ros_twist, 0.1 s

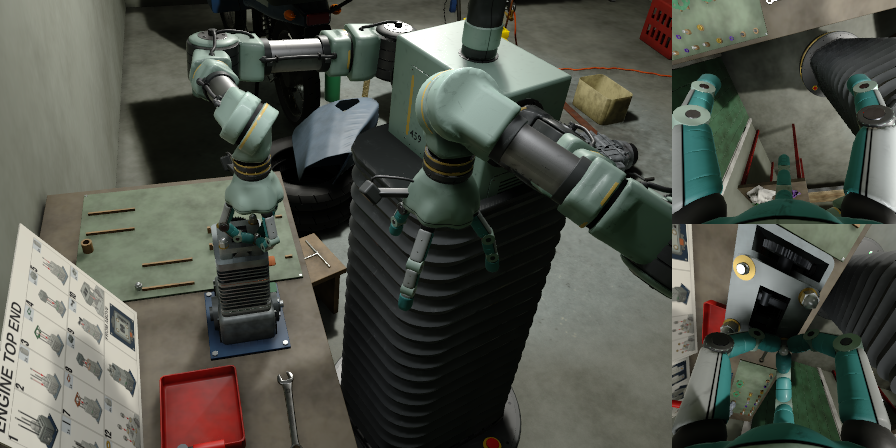R 453 -14 230, -1 0 -100, -91 42 1, 8, tips 0 -12 132, 10 7 133, -11 5 133. L 339 302 386, 0 0 -100, 0 -100 0, 142, tips 0 82 147, 71 -41 147, -71 -41 147. Base. Camera 790 778 971, -41 -66 -63, -86 51 3

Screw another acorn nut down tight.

right_twist: {linear: {x: 0.002, y: 0.007, z: 0.063}, angular: {x: 0.00, y: 0.00, z: 0.00}}
right_gripper: {position: 0.013}
right_thumb: {thumb_x: 0.000, thumb_y: -0.014, thumb_z: 0.002}
right_index: {index_x: 0.020, index_y: 0.010, index_z: 0.003}
right_middle: {middle_x: -0.023, middle_y: 0.009, middle_z: 0.002}
left_twist: {linear: {x: 0.000, y: 0.000, z: 0.000}, angular: {x: 0.00, y: 0.00, z: 0.00}}
left_gripper: {position: 0.142}
left_thumb: {thumb_x: 0.000, thumb_y: 0.000, thumb_z: 0.000}
left_index: {index_x: 0.000, index_y: 0.000, index_z: 0.000}
left_middle: {middle_x: 0.000, middle_y: 0.000, middle_z: 0.000}
cmd_vel: {linear: {x: 0.000, y: 0.000}, angular: {z: 0.00}}
